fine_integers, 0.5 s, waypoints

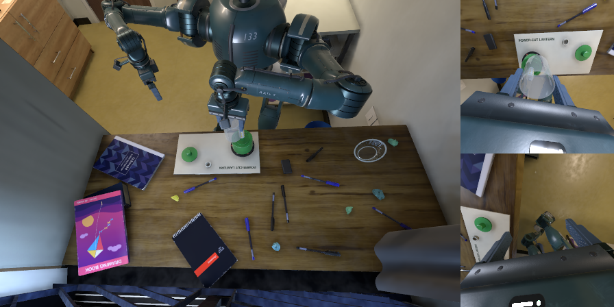R 315 -282 201, 1 0 -100, -65 -76 -1, 110. L 392 111 255, 0 1 -100, 16 -99 -1, 57. Base. Camera 720 321 839, -36 -26 -90, -43 90 -9
31510,-28213,20121,-29390,10953,-54,11000,39168,11089,25533,-31197,-2562,28,5719,0,0,0

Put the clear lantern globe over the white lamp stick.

31518,-28178,20172,-29378,10928,-69,11000,33635,11558,25411,-31185,-2698,29,5466,-3,5,1
